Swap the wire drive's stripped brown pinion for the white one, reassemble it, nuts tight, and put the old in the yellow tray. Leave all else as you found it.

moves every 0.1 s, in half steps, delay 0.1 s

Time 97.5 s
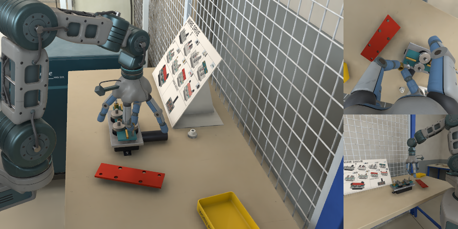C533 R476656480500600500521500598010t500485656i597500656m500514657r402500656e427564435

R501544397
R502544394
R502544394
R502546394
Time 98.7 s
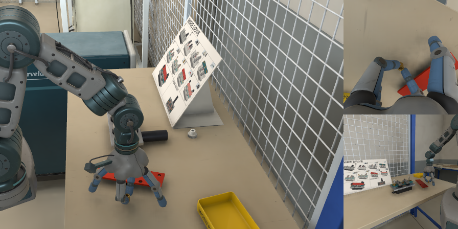C533 R477681434500600500521500598010t500485656i597500656m500514657r403500656e426566419

R500508500t500503498m500494497
Rt500499500m500499500
Rt500498500m500502500
Rt500496500m500504500
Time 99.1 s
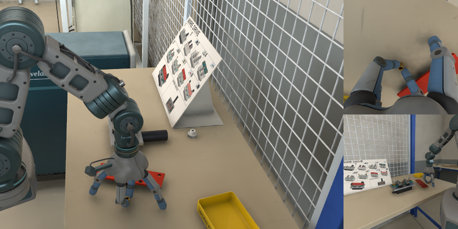C533 R477683434500600500521500598012t500484657i597500656m500515657r403500656e428566420

hold
Rt500498500i502500499m500504500r498500499
Ri513500493m500503500r486500492
Rt500499501i518500489r485500491
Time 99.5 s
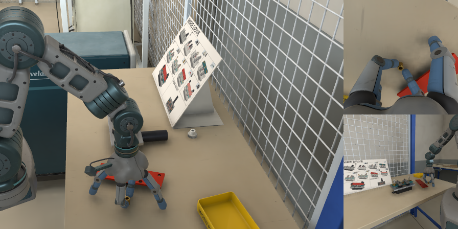C533 R477683434500600500521500598019t500480656i598500655m500519657r402500655e428566420

Ri518500489m500502500r483500489
Ri515500489r487500491
Rr490500492
Ri507500494r492500493
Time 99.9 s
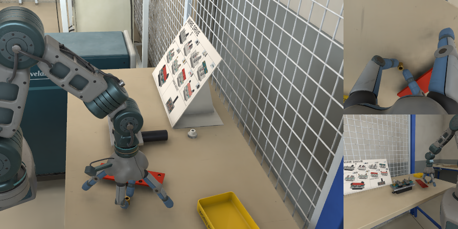C533 R477683434500600500521500598023t500479657i619500643m500521657r383500644e428566420

hold
R500498500
R500486500
R500474500
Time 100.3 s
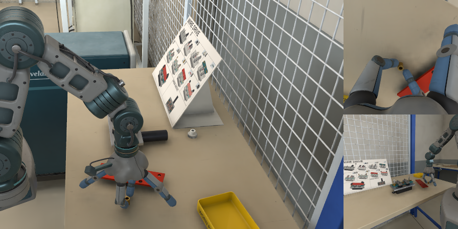C533 R477682434500600500521500598023t500479657i624500638m500521657r377500638e428566420

R500462504
R498460513
R493466532
R488474551
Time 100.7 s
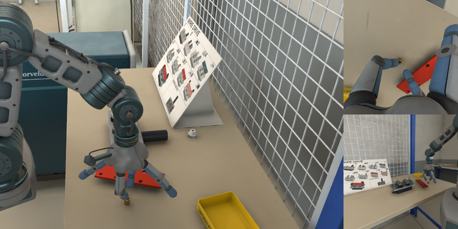C533 R476674436501600500521500598023t500479657i624500638m500521657r377500638e423565419

R486472574
R482468592
R480464600
R480464603
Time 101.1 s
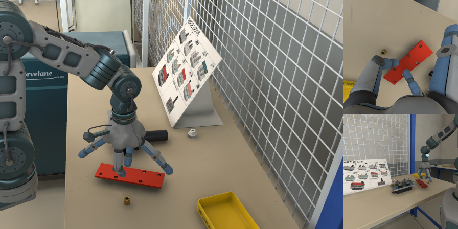C533 R473668452501600500521500598023t500479657i624500638m500521657r377500638e420564422

R478464604
R479464606
R479470606
R479476606
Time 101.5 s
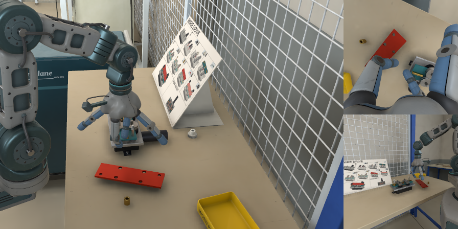C533 R469661472501600500521500598023t500479657i624500638m500521657r377500638e422563428

R480482607
R479486610
R478488608
R478488608
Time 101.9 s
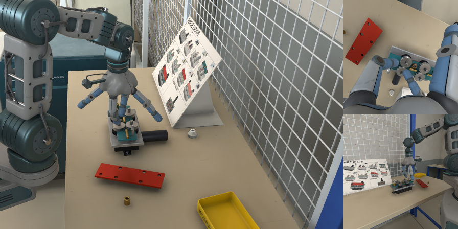C533 R464657497500600499521500598023t500479657i624500638m500521657r377500638e427564440

R479488606
R480488603e519516570
R482490587
R487494568
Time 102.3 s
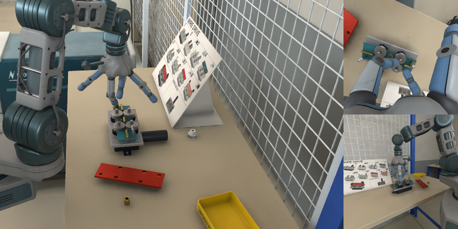C533 R460654519500600499521501598023t500479657i624500638m500521657r377500638e431566455

R493508546
R496522525
R498532508
R498538501
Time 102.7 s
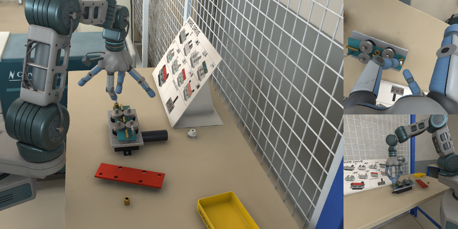C533 R458657528500600500521500598023t500479657i624500638m500521657r377500638e432568464

R500540500
R502536499
R500526500
R500514500
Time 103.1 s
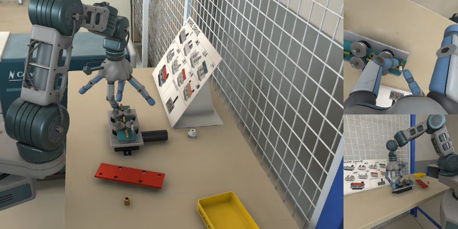C533 R458664528500600500521500598023t500479657i624500638m500521657r377500638e433569467

R500506500
hold
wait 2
Rt500505500m500496500r499500500
hold
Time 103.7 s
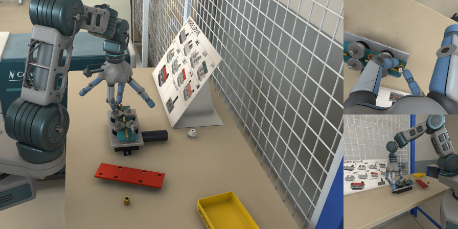C533 R458666528500600500521500598023t500479657i624500638m500521657r377500638e434570467

Rt500505500m500496500
Rt500505500m500496500
Rt500500499m500496500
Rt500499499m500496500
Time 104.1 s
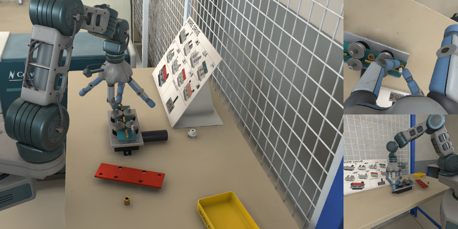C533 R458666528500600500521500598014t500484658i624500638m500517657r376500638e434570467

Rt500503499m500498499
Rt500508498i497500503m500494497r502500502
Rt500511496i493500506m500490494r506500505
Rm500489494r507500506
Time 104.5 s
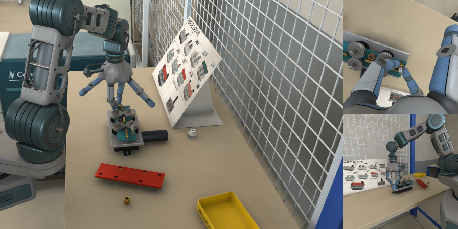C533 R458666528500600500521500598011t500485658i624500638m500515657r376500638e434570467

R500498500i493500505r507500506
R500492500i493500505r507500505
R500486500i493500505r507500505
R500478500i493500505r507500505
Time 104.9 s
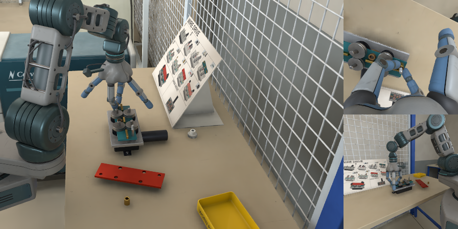C533 R458665528500600500521500598010t500486658i615500645m500515657r384500645e434569467

R500472500i493500505r507500505
R500466500i493500504r507500505
R501464502i493500504m500489494r506500504
R501464502i493500504r503500502
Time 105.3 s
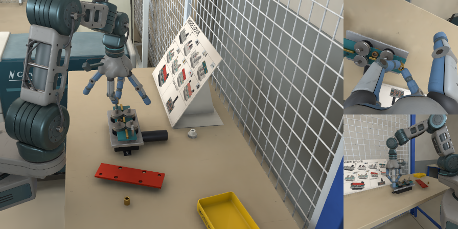C533 R458660528500600500521500598010t500486657i607500651m500515657r392500651e433568465

R499468505i493500504
R498476513
R496492528500496500500
R493510546498494501500r499500499
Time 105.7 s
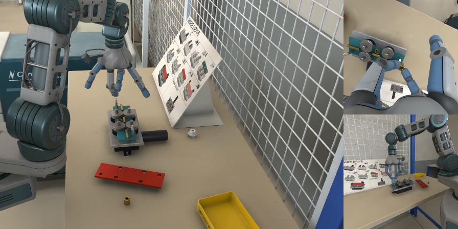C533 R458653528500600500521500598010t500486657i600500655m500515657r395500653e432567464

R489526567500492500500
R487536587500490500500
R484540595500488500500r502500501
R485540600500486500500r504500502
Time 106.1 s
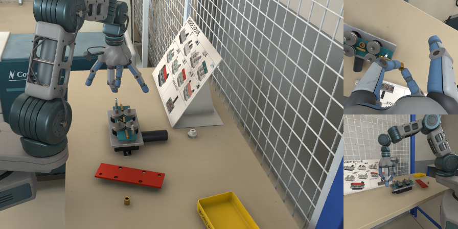C533 R456657542500600500516500599010t500486657i598500656m500515657r394500652e434571477

R485540600502486499500e504546589
R485540600502488499500
R483540601502488499500m500488494r503500502
R484540602502488499500
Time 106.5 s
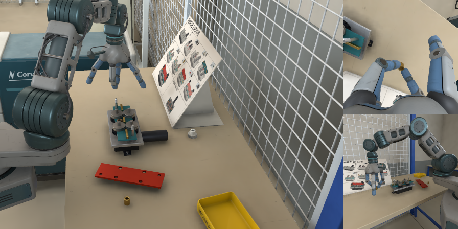C533 R452666563499600499506501600010t500486657i598500656m500515657r398500654e435581497

R485538593502488499500
R489532576503490498500r500500499
R492528556503492498500
R494530534
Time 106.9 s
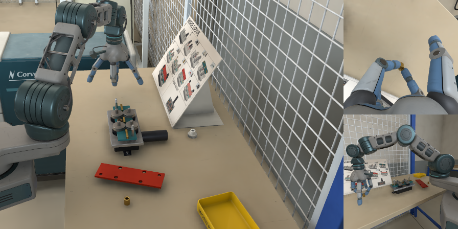C533 R449674582500600499498501600010t500486657i598500656m500515657r400500655e433591515

R499532517502498499500r503500501
R501532506
R500526500
R499516498
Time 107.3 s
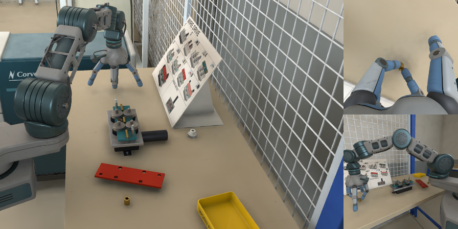C533 R449680587500600499496501600010t500486657i598500656m500515657r401500655e432596520

R500508500t500504498m500494497r500500501
Rt500501500m500501500r499500500
Rt500498500m500502500
Rt500496500m500504500
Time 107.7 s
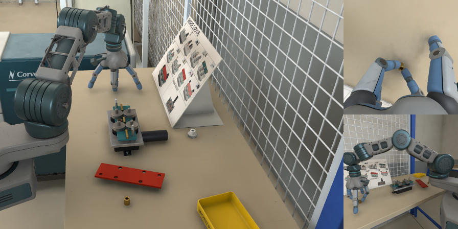C533 R449682587500600500496500600011t500486658i598500656m500516657r402500656e433596520

Rt500493500i507500496m500505500r492500496
Rt500494500i515500491m500505500r486500492
Rt500497500i515500491m500502500r482500488
Ri516500489r483500488
